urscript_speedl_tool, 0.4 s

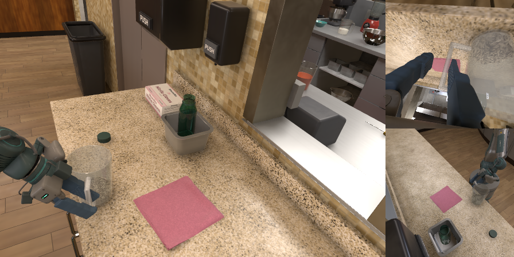R -215 580 471, 65 74 15, -23 0 97, 36. Camera 668, 5 57 82, 100 -9 0

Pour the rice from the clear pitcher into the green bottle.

speedl(in_tool([0.001, -0.011, 0.026, 0.00, 0.00, 0.00]), a=5)
rq_move(153)
